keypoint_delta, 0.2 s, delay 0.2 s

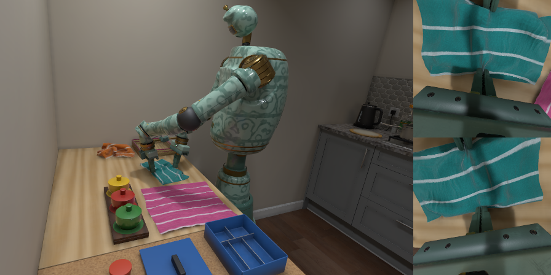R -112 520 1200, -16 98 -13, -62 0 78, 2. L -214 519 1118, 18 98 13, 54 1 -84, 3. Base. Camera 537, 3 28 96, 99 -10 0

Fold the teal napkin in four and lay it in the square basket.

R502473498499501501494500508 L500474499503500500497499508 B500500500
